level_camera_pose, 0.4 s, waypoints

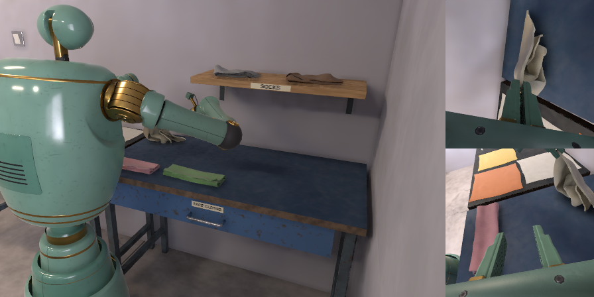R -205 440 1380, -78 50 38, 44 0 90, 39. L -348 438 1580, 27 78 56, -35 62 -70, 3. Base. Camera 1390, 1 36 93, 100 -2 0
R449610595422550538544500590039 L413609645527578556465562430003 B500500500

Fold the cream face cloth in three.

R449610595422549538544500590039 L413601645527578556465562430004
